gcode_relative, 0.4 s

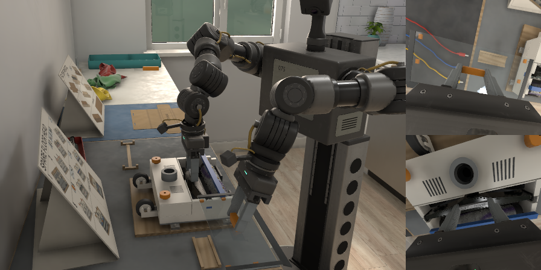R 563 73 74, 1 1 -100, -33 -94 -1, 63. L 642 404 123, 33 -12 -94, -33 -94 0, 49. Base. Camera 1120 1040 616, -49 -80 -36, -86 51 2

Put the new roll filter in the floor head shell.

T1 G91 G1 X-0.2 Y0.2 Z-23.4 A-0.4 B0.3 C0.0 S53.2
T2 G91 G1 X0.0 Y0.0 Z0.0 A0.0 B0.0 C0.0 S39.3
